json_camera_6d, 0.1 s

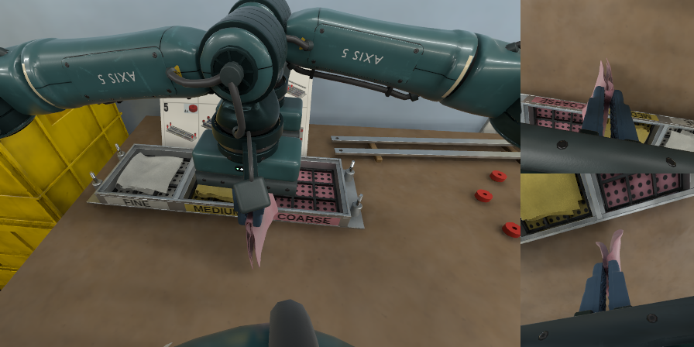R 0 -6 416, 0 73 68, 99 10 -11, 5. L -14 57 348, -1 73 68, -99 -11 11, 9. Base. Head 6 43. Camera 465, 0 -73 -68
{"right": {"position": [0.000, -0.006, 0.416], "rotation": [0.149, -0.676, 0.721, 0.989, 0.102, -0.109], "gripper": 0.005}, "left": {"position": [-0.014, 0.057, 0.348], "rotation": [-0.156, 0.672, -0.724, -0.988, -0.112, 0.109], "gripper": 0.009}, "base": [0.000, 0.000, 0.000], "head": [0.099, 0.751]}

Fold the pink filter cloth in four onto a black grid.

{"right": {"position": [-0.001, -0.008, 0.419], "rotation": [0.149, -0.676, 0.721, 0.989, 0.102, -0.109], "gripper": 0.007}, "left": {"position": [-0.015, 0.056, 0.349], "rotation": [-0.152, 0.675, -0.722, -0.988, -0.113, 0.103], "gripper": 0.005}, "base": [0.000, 0.000, 0.000], "head": [0.098, 0.751]}
